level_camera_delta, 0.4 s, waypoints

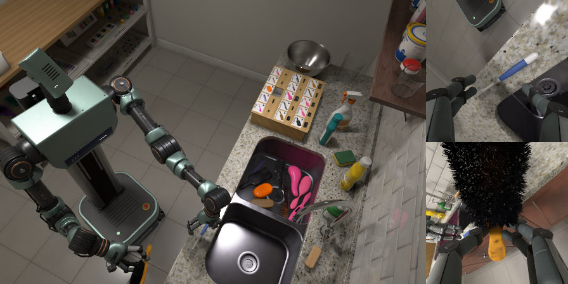R -217 1190 240, 80 57 -17, -57 64 -52, 21, tips 0 -21 145, 12 19 146, -12 15 146. L 1 1222 379, -23 96 -14, 94 26 24, 79, tips 0 53 146, 12 -44 147, -12 -43 147. Base. Camera 2193, 3 84 55, 100 -4 0

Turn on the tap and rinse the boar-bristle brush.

R545515565550467528485t500529486i500478491m500476489 L498494488503440529469t500486500i500518500m500518500 B500500500
